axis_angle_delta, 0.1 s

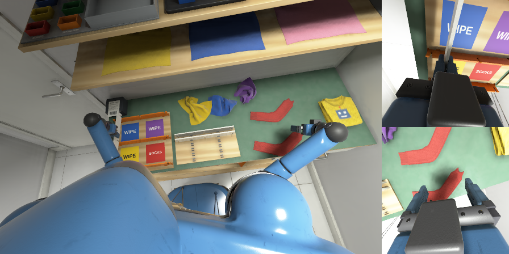R 384 -621 184, 42 -7 -91, -17 -98 0, 94. L 516 389 113, 0 0 -100, -5 -100 0, 10. Base. Camera 112 -122 1044, 39 6 -92, -10 -99 -11

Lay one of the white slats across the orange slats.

right position: 0.0 0.0 0.0
left position: 0.2 2.8 -0.8; rotation: -0.01 0.00 1.00 2.7; gripper: 0.0
base: 0.0 0.0 0.0
